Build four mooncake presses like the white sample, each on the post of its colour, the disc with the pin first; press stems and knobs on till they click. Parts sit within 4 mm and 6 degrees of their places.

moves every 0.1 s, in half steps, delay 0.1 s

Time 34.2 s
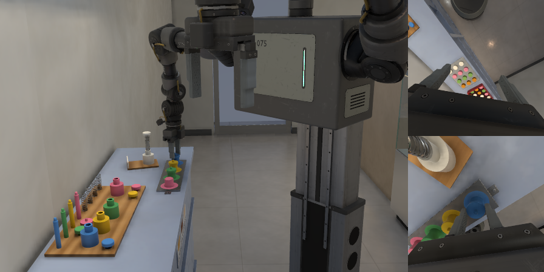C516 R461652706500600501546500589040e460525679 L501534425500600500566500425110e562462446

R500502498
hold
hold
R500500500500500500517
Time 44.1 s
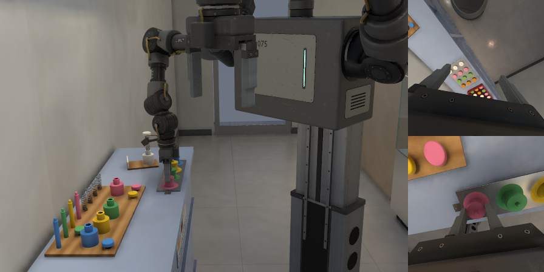C516 R458653643500600500504500600040e454528674 L501534425500600500566500425110e562462446

hold
hold
R500500500500500500517
hold
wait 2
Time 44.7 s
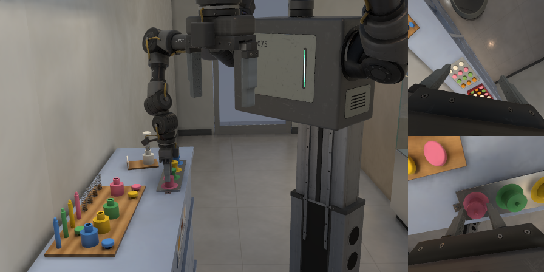C516 R458653643500600500504500600055e454528674 L501534425500600500566500425110e562462446

hold
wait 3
R500474500
R496450493500500500483
R482448459
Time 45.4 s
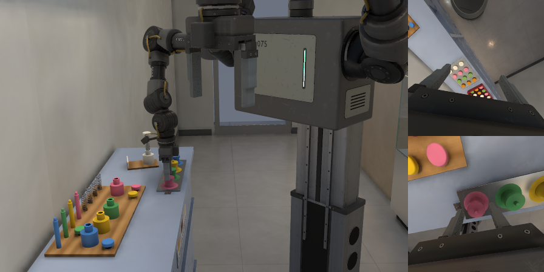C516 R458650643500600500504500600057e454527675 L501534425500600500566500425110e562462446

R464462418
R449480391
R443492380
R440500379
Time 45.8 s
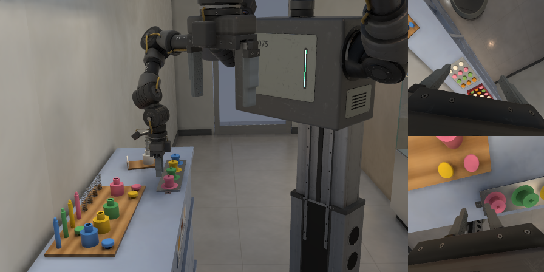C516 R450643626500600500504500600040e452528673 L501534425500600500566500425110e562462446

R443500380
R445498384e439562410
R445496382e441552401
R442496378e446546394
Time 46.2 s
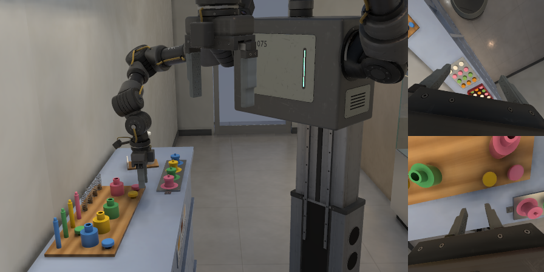C516 R438642601500600500504500600040e440543658 L501534425500600500566500425110e562462446

R444498380e452536392
R444500380e454522386
R444498380e457504379
R443498382e462492377
